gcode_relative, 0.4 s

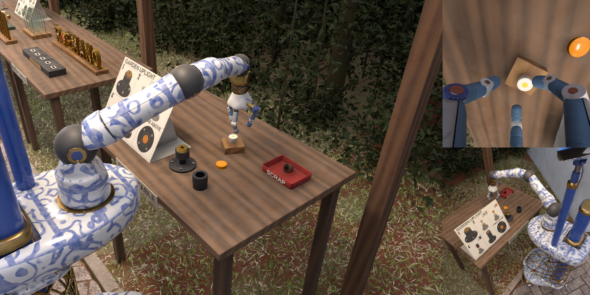R 690 32 117, 12 5 -99, -84 54 -7, 54, tips 0 -35 146, 30 18 147, -30 18 147. Base. Camera -229 -918 838, 56 64 -53, 76 -64 3

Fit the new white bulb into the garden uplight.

G91 G1 X-2.7 Y19.0 Z-11.6 A-2.1 B6.2 C-3.0 S54.0
